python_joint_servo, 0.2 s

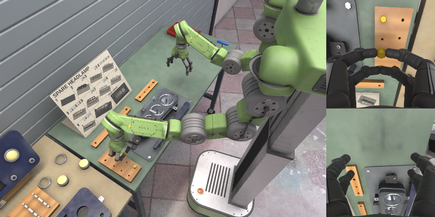R joints 12 -19 67 64 123 145 -55, 466 -278 134, 0 1 -100, -97 25 0, 114, tips 19 -65 147, 18 65 147, -18 65 147, -18 -65 146. L joints 15 8 50 41 42 -123 -75, 560 326 91, 0 0 -100, 21 98 0, 10, tips 19 14 131, 18 -12 131, -18 -6 129, -18 6 130. Torso joints 814. Base. Camera 215 751 1094, 20 -58 -79, -94 -33 0
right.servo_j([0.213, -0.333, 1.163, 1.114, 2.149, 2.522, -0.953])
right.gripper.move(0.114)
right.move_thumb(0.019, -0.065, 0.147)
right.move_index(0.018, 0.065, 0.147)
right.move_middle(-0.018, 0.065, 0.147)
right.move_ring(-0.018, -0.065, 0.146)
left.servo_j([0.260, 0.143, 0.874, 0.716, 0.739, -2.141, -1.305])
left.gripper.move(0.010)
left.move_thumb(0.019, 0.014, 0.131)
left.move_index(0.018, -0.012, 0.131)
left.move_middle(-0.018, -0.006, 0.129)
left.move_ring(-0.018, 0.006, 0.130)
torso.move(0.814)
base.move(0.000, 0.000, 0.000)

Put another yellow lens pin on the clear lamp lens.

right.servo_j([0.213, -0.332, 1.163, 1.113, 2.149, 2.522, -0.954])
right.move_thumb(0.019, -0.066, 0.147)
left.servo_j([0.195, 0.101, 0.993, 0.699, 0.807, -2.251, -1.174])
left.gripper.move(0.000)
left.move_thumb(0.019, 0.007, 0.127)
left.move_index(0.018, 0.000, 0.124)
left.move_middle(-0.018, 0.002, 0.125)
left.move_ring(-0.018, -0.003, 0.125)
